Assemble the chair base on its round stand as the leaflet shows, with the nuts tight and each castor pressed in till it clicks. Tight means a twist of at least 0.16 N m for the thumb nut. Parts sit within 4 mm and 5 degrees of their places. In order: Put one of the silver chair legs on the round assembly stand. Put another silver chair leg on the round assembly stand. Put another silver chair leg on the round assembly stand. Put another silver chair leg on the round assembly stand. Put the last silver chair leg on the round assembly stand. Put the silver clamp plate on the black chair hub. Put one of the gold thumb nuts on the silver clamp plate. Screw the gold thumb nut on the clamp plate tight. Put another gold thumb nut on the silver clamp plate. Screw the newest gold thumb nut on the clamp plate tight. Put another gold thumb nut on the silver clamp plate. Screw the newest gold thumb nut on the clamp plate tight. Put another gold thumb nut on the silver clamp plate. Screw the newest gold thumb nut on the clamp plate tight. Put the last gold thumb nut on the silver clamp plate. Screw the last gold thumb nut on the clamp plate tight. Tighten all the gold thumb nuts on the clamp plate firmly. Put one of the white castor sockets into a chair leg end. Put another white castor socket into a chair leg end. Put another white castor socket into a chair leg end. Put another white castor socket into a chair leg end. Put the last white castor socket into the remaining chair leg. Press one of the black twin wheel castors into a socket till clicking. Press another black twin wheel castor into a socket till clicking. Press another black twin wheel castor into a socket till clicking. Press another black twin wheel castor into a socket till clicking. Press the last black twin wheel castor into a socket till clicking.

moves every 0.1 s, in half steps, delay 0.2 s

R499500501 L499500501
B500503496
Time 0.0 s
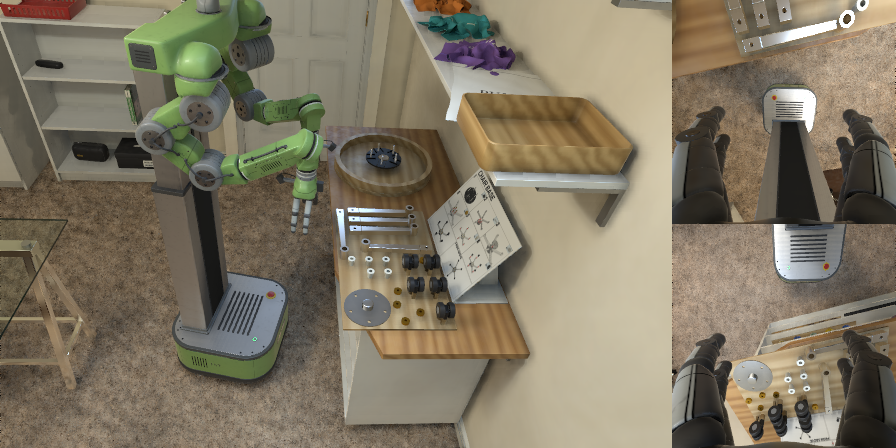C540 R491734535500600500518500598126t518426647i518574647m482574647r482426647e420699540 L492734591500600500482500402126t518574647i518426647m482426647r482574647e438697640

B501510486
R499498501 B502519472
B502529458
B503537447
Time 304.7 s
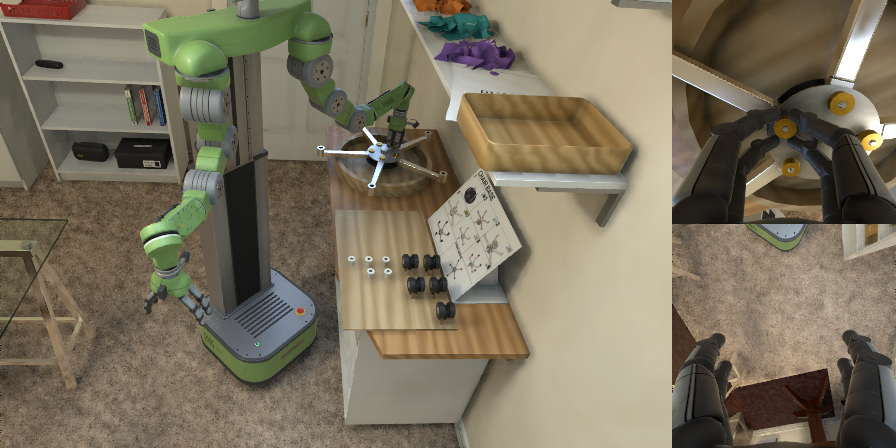C540 R413746447500600500598500479126t518426647i518574647m482574647r482426647e420702521 L586770708500600500459500409008t518512647i518488646m482488647r482512646e530712656

L499502499500486500500t500494500
L499500499501488499500t500494500i500505500m500506500r500495500
L499500501501490499500t500499499i500505500r500495500
L497500503500494500500t500496498i500504498m500506497r500495498
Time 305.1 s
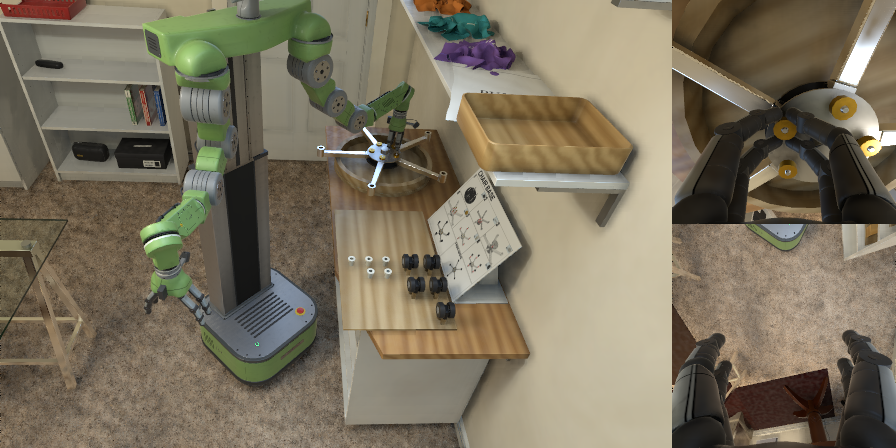C540 R413746447500600500598500479126t518426647i518574647m482574647r482426647e419702521 L586771708500600500467500405000t518508647i518492647m482493647r482508647e530712655

L497500500500510500500t500492496i500509495m500510494r500491495
L497500500500530500500t500490495i500510494m500512493r500489493
L499498501500566500500t500493497i500507497m500509496r500492496
L499498501500598500500t500492497i500509496m500510496r500490496
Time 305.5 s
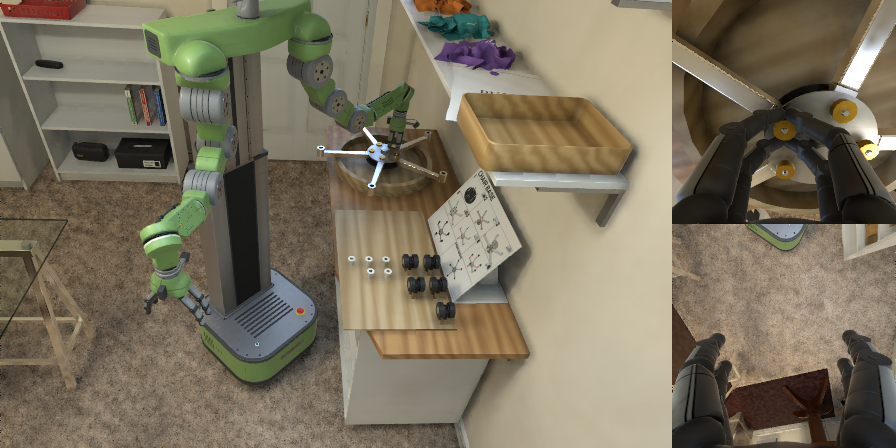C540 R413746447500600500598500479126t518426647i518574647m482574647r482426647e419702521 L586771708500600500464500407000t519506647i518494646m482495646r482507646e529712655

L497498500500610500500t499492496i500510495m500509496r500490496
L497498500500614500500t499491496i500512494m500510495r500488495
L497496500500614500500
L496496501500616500500
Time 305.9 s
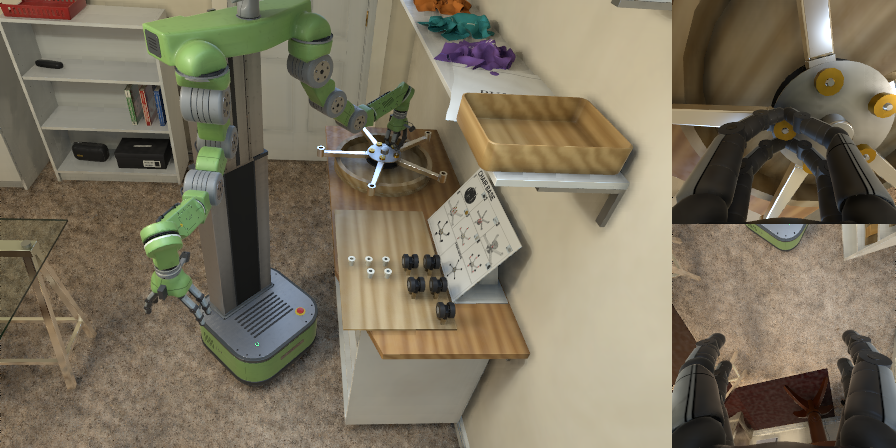C540 R413746447500600500598500479126t518426647i518574647m482574647r482426647e419702521 L586772708500600500412500453000t519502645i518495645m482498645r482506646e530712655

L497498503500616500500
L497496503500614500500
L497496503500614500500
L497498503500614500500m500510495
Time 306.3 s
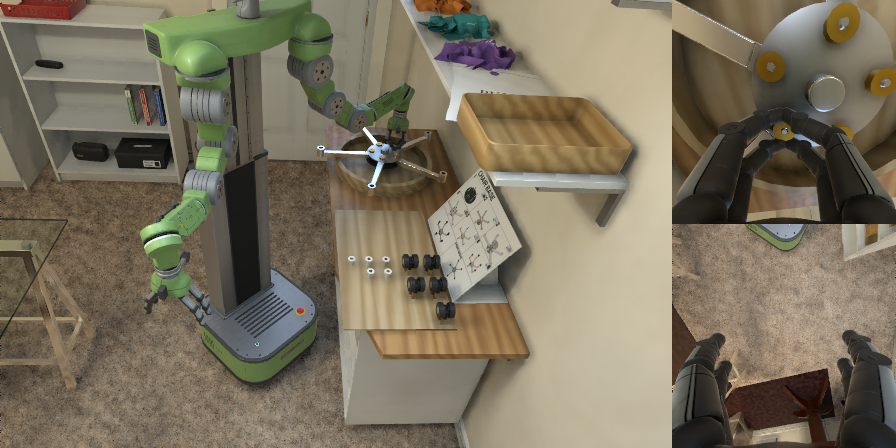C540 R413746447500600500598500479126t518426647i518574647m482574647r482426647e419702521 L586771708500600500412500547000t519502645i518495645m482498645r482505646e530711655

L497498503500614500500
L497496503500614500500i500512495
L499496501500616500500
L499498501501616499500
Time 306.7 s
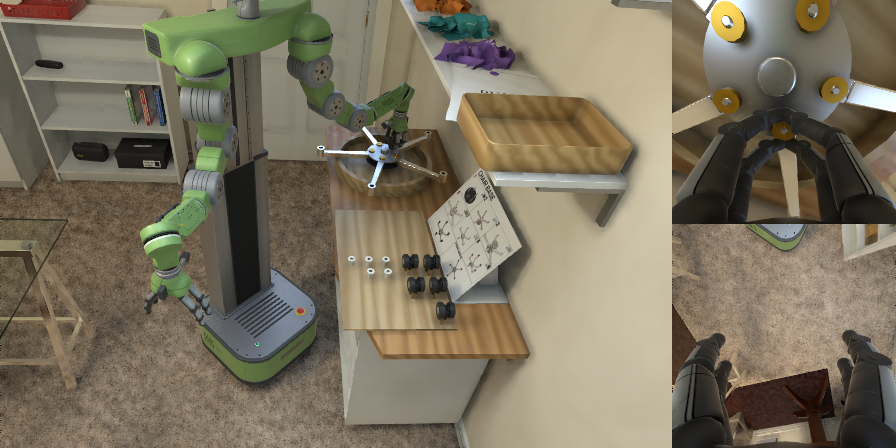C540 R413746447500600500598500479126t518426647i518574647m482574647r482426647e419702521 L586771708500600500468500595000t519501645i518494645m482498645r482505646e530710655

L497496503501614499500
L497496503500614500500
L497498503500616500500
L497498503500616500500r500488494
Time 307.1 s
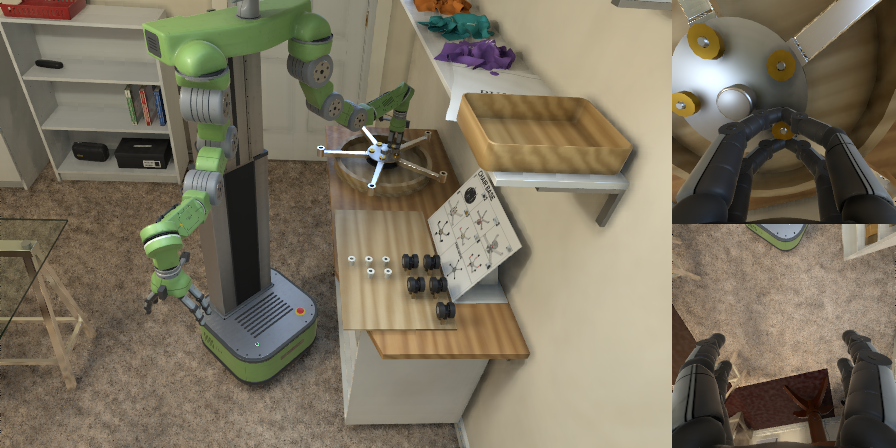C540 R413746447500600500598500479126t518426647i518574647m482574647r482426647e419702521 L586771708500600500561500580000t519501645i518494646m482498645r482505646e530709655

L497496503500614500500
L497496503501614499500
L497498503500616497500
L497496503500614500500
